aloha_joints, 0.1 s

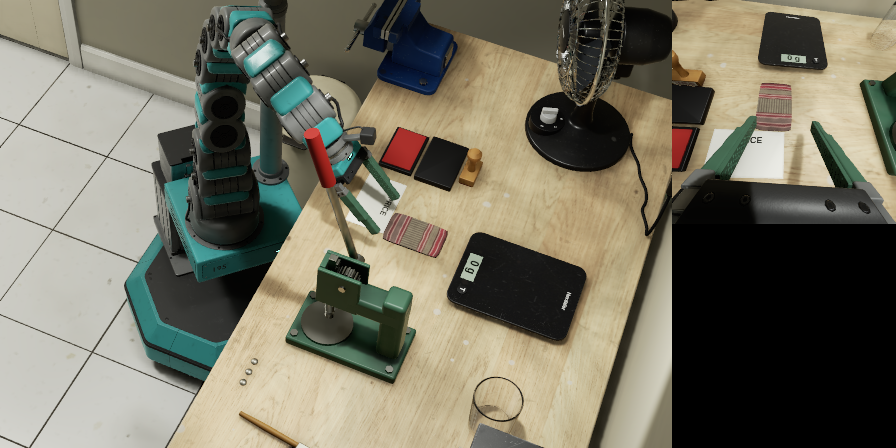R joints 8 -3 -5 20 -138 -27 -46, 487 164 938, 52 46 -72, 68 -73 3, 80. Torso joints 194. Camera 1593 -474 2512, -55 27 -79, 38 92 5
[0.145, -0.058, -0.084, 0.341, -2.417, -0.466, -0.803, 1.00, 0.194]

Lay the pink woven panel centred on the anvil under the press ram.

[0.145, -0.046, -0.088, 0.322, -2.406, -0.494, -0.780, 1.00, 0.194]
